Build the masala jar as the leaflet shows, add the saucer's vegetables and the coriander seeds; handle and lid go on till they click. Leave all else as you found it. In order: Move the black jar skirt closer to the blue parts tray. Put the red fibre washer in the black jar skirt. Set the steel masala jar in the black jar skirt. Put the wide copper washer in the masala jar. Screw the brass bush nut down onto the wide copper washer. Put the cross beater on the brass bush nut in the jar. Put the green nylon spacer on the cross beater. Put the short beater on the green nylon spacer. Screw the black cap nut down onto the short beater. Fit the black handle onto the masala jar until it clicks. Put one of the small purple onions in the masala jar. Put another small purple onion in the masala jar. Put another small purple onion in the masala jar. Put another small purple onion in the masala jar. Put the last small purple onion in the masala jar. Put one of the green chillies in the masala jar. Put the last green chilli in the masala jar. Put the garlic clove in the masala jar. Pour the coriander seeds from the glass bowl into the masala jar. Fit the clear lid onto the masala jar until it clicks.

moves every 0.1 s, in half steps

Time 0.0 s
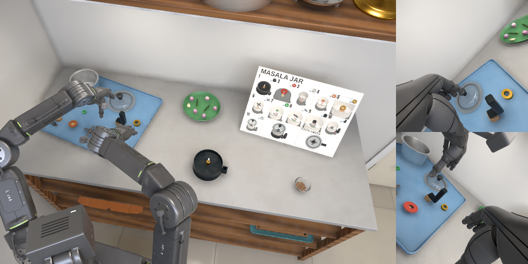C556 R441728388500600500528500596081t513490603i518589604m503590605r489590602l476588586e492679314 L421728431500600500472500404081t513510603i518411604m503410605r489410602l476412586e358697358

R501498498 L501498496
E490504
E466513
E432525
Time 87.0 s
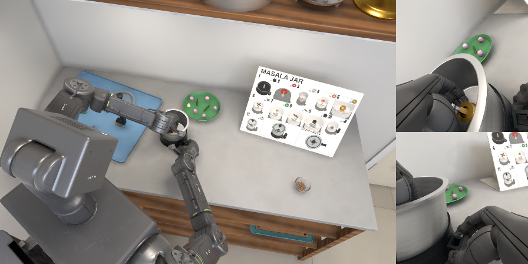C556 R497767410458571557581500559016t513523604i520552606m505552605r492536547l482535543e516725299 L486760425500600500471500404028t512481605i520441605m505441605r491466555l482467550e408686407

Lt502478494i499510498m500509497
Lr500500498l501500498
Li499510498m499510497r500500498l501500498e501508497
L502498499r500500498e493526490
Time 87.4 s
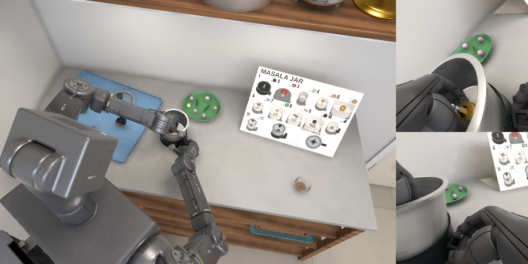C556 R497767410458571557581500559016t513523604i520552606m505552605r492536547l482535543e516725299 L486760425500600500471500404025t513480604i520442605m505442605r491466552l483467547e408686407

Lm500509497r500500498l500500498e485544481
Lt502479493r500500498l500500498e481558473
Le481562469
L499500498500522500500r500500498l500500498e469546475
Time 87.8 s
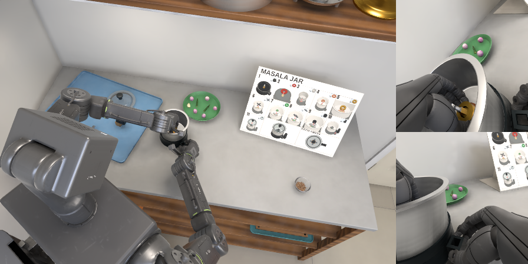C556 R497767410458571557581500559016t513523604i520552606m505552605r492536547l482535543e516725299 L486760425500600500470500404025t513480604i520442605m505442605r492466550l482467545e406693404

L499500498500568500500
L499500498500614500500
Rt502519494m499492496 L498500496500642500500r500499498l500499499
L498500496499648498500e473428528
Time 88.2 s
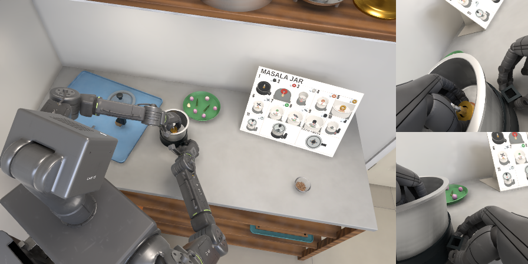C556 R497767410459571557581500559016t513523604i520552606m505552605r492536547l482535543e516725299 L486760425498600500423498437025t512479604i520442605m505442605r492466548l482467544e398692403

L498498496498634496500
L497498499500618496500
L499498503500606496500
L499498503501608497500
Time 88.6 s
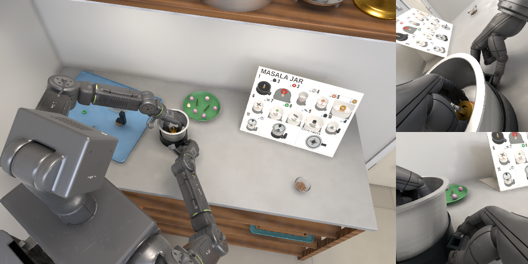C556 R497767410458571557581500559016t513523604i520552606m505552605r492536547l482535543e516725299 L485760425498600500400498491025t512479604i520441605m505441605r492465548l482466543e398683407

L500498500499616498500
L501498497498630496500t501481495i499512497r500499499l500499499
L500498496497644497500e617526492
L502498495496628495500
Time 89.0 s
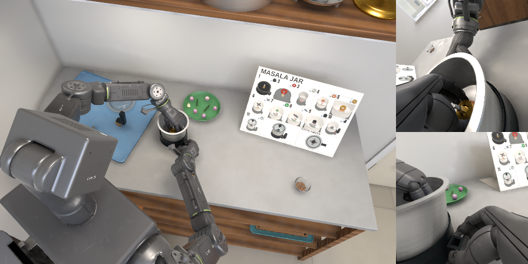C556 R497767410459571557581500559016t513523604i520552606m505552605r492536547l482535543e516725299 L485760425499600501416498555025t514478604i521441605m505441605r492465547l482465543e408687407

L502496495497586497500
L500496496497544499500
hold
hold
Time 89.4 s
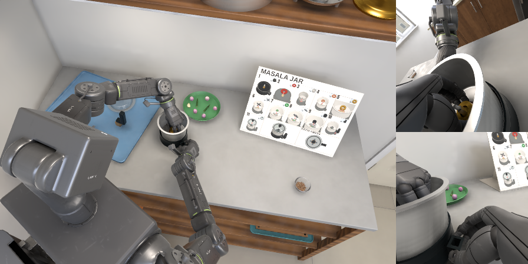C556 R497767410458571557581500559016t513523604i520552606m505552605r492536547l482535543e516725299 L486760425501600500442501582025t513479605i521442605m505442605r492464547l482465543e419688406

hold
hold
L500498496500496500500t500490498i499505499m500505499
L500498496500486500500t501500500i500501500m500501500
L498498496501444502500t500501500i500499500m500499500e447492509
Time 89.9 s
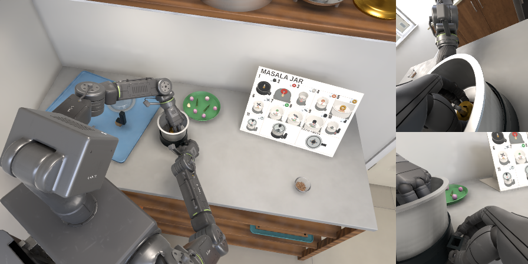C556 R497767410458571557581500559016t513523604i520552606m505552605r492536547l482535543e516725299 L486760425501600500442501581026t512480605i521441605m506441605r492464547l482465543e418688406

L499498498501402502500t500501500i500498500m500498500
L498498496500376500500t500501500i500497500m500497500
L498498496501372497500t500502500
L498498496500378496500i500498500m500498500e437454511
